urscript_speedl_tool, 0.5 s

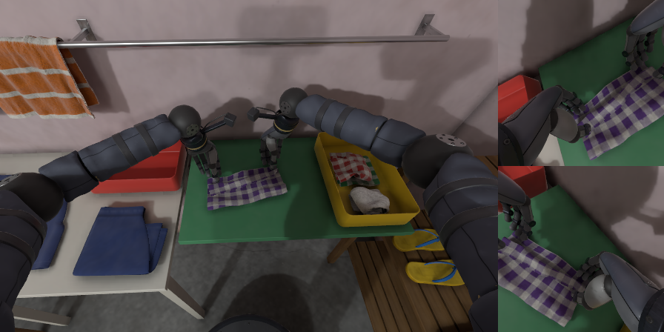R 64 548 469, 0 87 -49, -32 46 83, 29, tips 15 25 124, 21 69 125, 4 69 125, -12 69 121, -28 71 109. L -98 548 423, 23 87 -43, 11 -46 -88, 27, tips 15 -26 125, 21 -68 125, 4 -68 125, -13 -69 121, -27 -71 110. Base. Head 0 50. Camera 1416, 0 77 64, 100 0 0

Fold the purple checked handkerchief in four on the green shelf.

speedl(in_tool([0.006, -0.013, -0.047, -0.17, -0.01, 0.01]), a=5) # right
rq_move(161) # right
set_thumb([0.001, -0.003, 0.000]) # right
set_index([0.000, 0.005, 0.000]) # right
set_middle([0.000, 0.005, 0.000]) # right
set_ring([0.000, 0.005, 0.000]) # right
set_little([0.000, 0.002, 0.000]) # right
speedl(in_tool([0.007, 0.012, -0.047, 0.17, 0.00, -0.01]), a=5) # left
rq_move(163) # left
set_thumb([0.000, 0.005, 0.000]) # left
set_index([0.000, -0.005, 0.000]) # left
set_middle([0.000, -0.004, 0.000]) # left
set_ring([0.000, -0.005, 0.000]) # left
set_little([0.000, -0.005, 0.000]) # left
set_base([0.000, 0.000, 0.000])
set_head([0.00, 0.00])
